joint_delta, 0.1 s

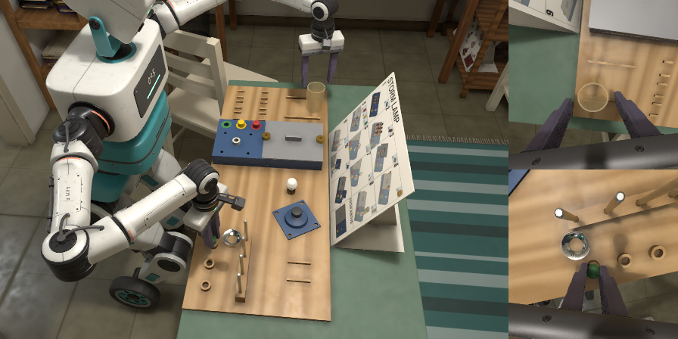R joints 98 70 -98 125 -88 88 -109, 364 -294 43, 0 0 -100, -29 -96 0, 21. L joints 108 38 -106 67 105 -91 -42, 571 297 122, 0 0 -100, -93 -36 0, 75. Torso joints 253. Base. Camera 604 -866 1049, -13 63 -77, 98 19 -2

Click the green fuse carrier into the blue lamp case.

R525498506499523519500489 L499501500501499502500500 T501 B500500500
